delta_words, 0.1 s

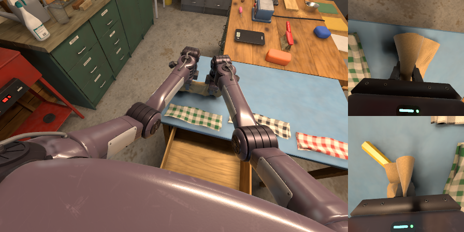R 205 604 519, 5 99 12, -27 13 -95, 4. L 79 595 556, 3 99 11, 27 -12 96, 26. Base. Camera 1517, 0 86 51, 100 0 0

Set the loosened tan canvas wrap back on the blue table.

R right 2 up 1 away 1 tipnear 1 ccw 1 tipleft 2 open 15 L left 2 down 4 away 1 tipleft 1 close 3 B500500500
